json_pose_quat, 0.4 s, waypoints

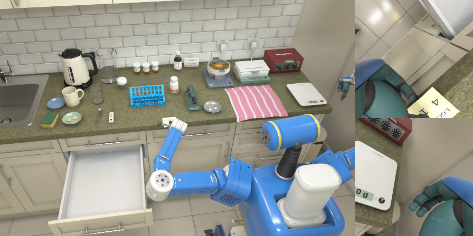R 474 -489 447, 0 0 -100, 91 -40 0, 60, tips 15 9 125, 22 84 126, 4 84 125. L 509 430 296, 98 2 -21, 21 0 98, 10, tips 15 -29 124, 15 -65 125, 7 -44 74. Base. Camera -618 545 1364, 74 -10 -67, -13 -99 0
{"right": {"position": [0.474, -0.489, 0.447], "rotation": [0.002, -0.838, -0.546, -0.001], "gripper": 0.060, "thumb": [0.015, 0.009, 0.125], "index": [0.022, 0.084, 0.126], "middle": [0.004, 0.084, 0.125]}, "left": {"position": [0.509, 0.430, 0.296], "rotation": [0.441, 0.544, 0.555, 0.449], "gripper": 0.010, "thumb": [0.015, -0.029, 0.124], "index": [0.015, -0.065, 0.125], "middle": [0.007, -0.044, 0.074]}, "base": [0.000, 0.000, 0.000]}

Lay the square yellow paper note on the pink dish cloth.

{"right": {"gripper": 0.061, "index": [0.021, 0.084, 0.126], "middle": [0.004, 0.085, 0.125]}, "left": {"gripper": 0.000, "thumb": [0.015, -0.036, 0.124], "index": [0.017, -0.056, 0.126], "middle": [0.006, -0.044, 0.074]}}
